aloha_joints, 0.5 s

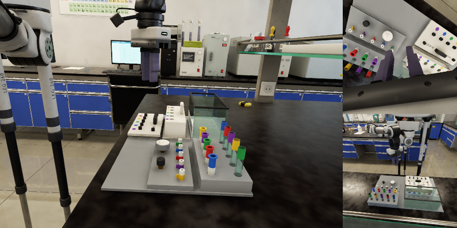R joints 61 107 -72 122 114 -96 5, 616 29 227, 0 0 -100, -87 50 0, 24. Torso joints 657. Base. Camera 845 -494 302, -29 91 -30, 95 31 4
[1.058, 1.860, -1.258, 2.128, 1.983, -1.670, 0.091, 0.22, 0.657, 0.000, 0.000, 0.000]

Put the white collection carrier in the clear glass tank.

[0.763, 1.833, -1.348, 2.053, 1.906, -1.633, -0.091, 0.22, 0.656, 0.000, 0.000, 0.000]
